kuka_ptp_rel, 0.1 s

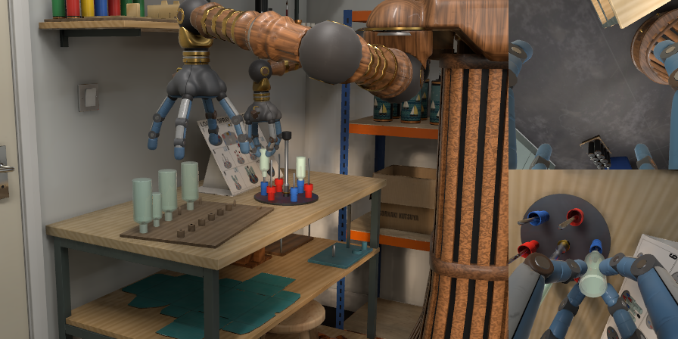R joints 72 101 -101 114 98 -78 85, 577 -419 986, -5 -1 -100, 71 -70 -3, 30, tips 0 -24 178, 25 0 178, 0 25 178, -25 0 178. L joints 84 96 -75 123 103 -99 130, 503 446 1136, 0 0 -100, 0 -100 0, 195, tips 0 110 179, 110 0 179, 0 -110 179, -110 0 179. Torso joints 309. Base. Camera -25 1847 1357, 27 -95 -18, -96 -27 0

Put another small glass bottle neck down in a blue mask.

R: PTP_REL {A1 -0.16, A2 -0.74, A3 -0.71, A4 -0.12, A5 -0.94, A6 0.37, A7 0.15}
R: GRIP(15.7)
